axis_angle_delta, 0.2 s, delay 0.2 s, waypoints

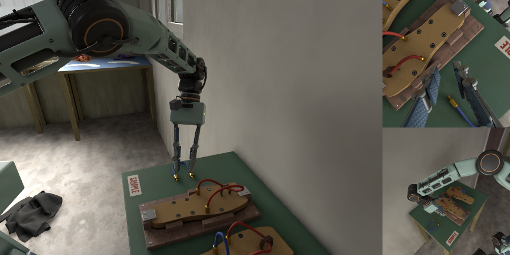R 477 282 852, -10 -45 -89, -97 22 0, 28. Base. Camera 478 -281 1251, 3 90 -44, 100 -4 0

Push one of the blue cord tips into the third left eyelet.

position: -0.1 0.3 0.1; rotation: 0.31 -0.15 -0.94 17.0
base: -0.1 0.1 0.0
